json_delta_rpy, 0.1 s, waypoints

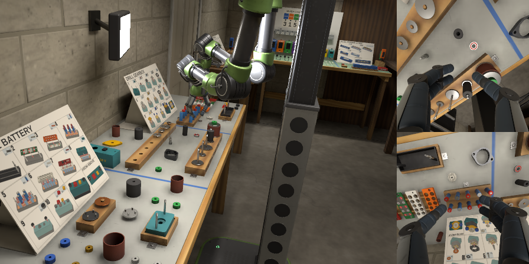R 364 -421 209, 0 0 -100, 5 100 0, 60, tips 0 -39 145, 12 38 147, -12 38 147. L 323 -130 137, 1 1 -100, -74 -67 -1, 34, tips 0 26 145, 12 -25 147, -12 -25 147. Base. Camera -20 1389 648, 20 -91 -36, -97 -24 8

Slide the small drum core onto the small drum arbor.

{"right": {"position": {"x": -0.1, "y": 0.1, "z": 0.0}, "rotation": {"roll": -0.3, "pitch": 0.2, "yaw": -0.6}, "grip": 0.47, "thumb": {"thumb_x": 0.0, "thumb_y": 0.8, "thumb_z": 0.4}, "index": {"index_x": 0.0, "index_y": 0.4, "index_z": 0.0}, "middle": {"middle_x": 0.0, "middle_y": 0.4, "middle_z": 0.0}}, "left": {"position": {"x": 50.4, "y": -34.2, "z": -4.8}, "rotation": {"roll": -0.3, "pitch": -0.1, "yaw": 1.5}, "thumb": {"thumb_x": 0.0, "thumb_y": 0.4, "thumb_z": 0.1}, "index": {"index_x": 0.0, "index_y": 0.7, "index_z": -0.7}, "middle": {"middle_x": 0.0, "middle_y": 0.4, "middle_z": -0.8}}, "base": {"forward": -0.3, "left": -0.2, "turn_left": 0.0}}
